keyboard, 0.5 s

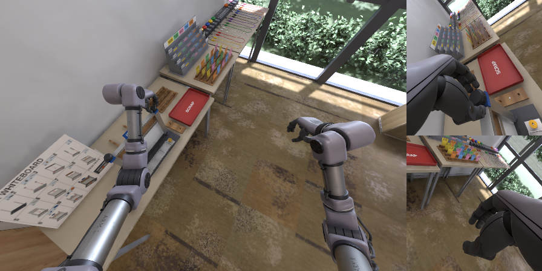R 400 538 277, 0 100 0, 0 0 100, 33, tips 15 23 124, 23 70 125, 5 71 125, -11 40 66, -27 37 59. L -263 566 453, 1 100 0, -31 0 -95, 35, tips 15 -23 124, 23 -73 125, 5 -72 125, -11 -40 65, -27 -37 59. Base. Head 0 63. Camera 885, 0 89 45, 100 0 0

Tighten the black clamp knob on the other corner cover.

L> q1 x10 thumb 0 -8 0 index -1 7 0 middle 0 6 0
